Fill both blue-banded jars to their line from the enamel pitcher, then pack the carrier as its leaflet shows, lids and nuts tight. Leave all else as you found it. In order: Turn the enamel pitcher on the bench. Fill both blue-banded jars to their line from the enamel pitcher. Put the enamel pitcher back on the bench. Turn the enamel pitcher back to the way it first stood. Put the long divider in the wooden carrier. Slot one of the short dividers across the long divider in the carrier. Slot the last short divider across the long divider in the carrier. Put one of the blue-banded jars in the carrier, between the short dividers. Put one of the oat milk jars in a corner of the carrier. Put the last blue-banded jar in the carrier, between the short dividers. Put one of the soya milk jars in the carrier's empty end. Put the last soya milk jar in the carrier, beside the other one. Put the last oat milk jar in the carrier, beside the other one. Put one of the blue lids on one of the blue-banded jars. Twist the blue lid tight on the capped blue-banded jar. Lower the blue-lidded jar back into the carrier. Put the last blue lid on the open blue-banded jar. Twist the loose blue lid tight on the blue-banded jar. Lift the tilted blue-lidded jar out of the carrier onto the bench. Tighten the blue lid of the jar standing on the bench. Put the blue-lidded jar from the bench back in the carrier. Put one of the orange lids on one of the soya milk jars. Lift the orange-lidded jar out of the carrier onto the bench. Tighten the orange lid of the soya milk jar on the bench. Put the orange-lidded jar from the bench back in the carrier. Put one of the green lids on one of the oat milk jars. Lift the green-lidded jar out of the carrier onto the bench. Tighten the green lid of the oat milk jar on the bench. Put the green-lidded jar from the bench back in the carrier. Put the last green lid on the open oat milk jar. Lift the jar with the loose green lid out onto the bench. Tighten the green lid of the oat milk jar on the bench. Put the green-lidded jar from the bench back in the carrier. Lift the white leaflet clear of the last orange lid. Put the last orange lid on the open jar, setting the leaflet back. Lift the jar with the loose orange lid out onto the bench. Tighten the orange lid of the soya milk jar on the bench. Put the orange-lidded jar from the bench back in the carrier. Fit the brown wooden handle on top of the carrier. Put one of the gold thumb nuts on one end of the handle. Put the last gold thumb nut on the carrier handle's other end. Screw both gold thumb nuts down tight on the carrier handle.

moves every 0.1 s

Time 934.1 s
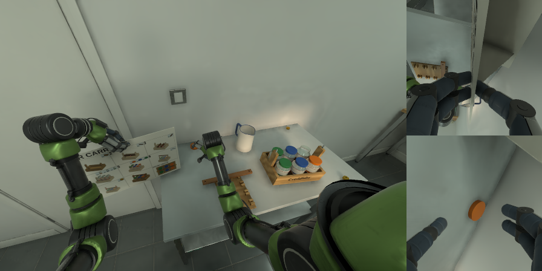C541 R495660403453566559433430525072t500455646i512544647m488544647e535650300 L421604359548583528458493590000t500505644i512491646m488492646e419632285 E480541

R489504526503463472500
R489503526502463472500
R489503525500463473500
R490502524499463473500
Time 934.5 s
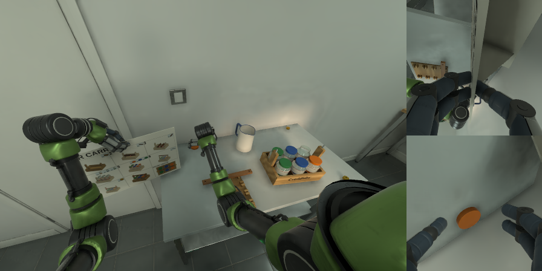C541 R491662412455581539411456489072t500455646i512544647m488544647e530643312 L421604359548583528458493590000t500505644i512491646m488492646e419632285 E480541

R491502524498463473500
R491502525498462473500
R491502525497462473500
R492502525496463474500
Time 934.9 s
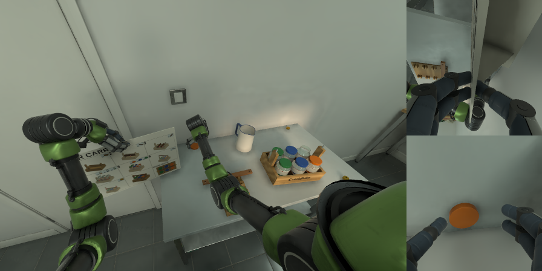C541 R488663420471594518415483449072t500455646i512544647m488544647e523632323 L421604359548583528458493590000t500505644i512491646m488492646e419632285 E480541

R493501524495464474500
R495500521496470478500
R496499515497476483500
R498499508498486490500
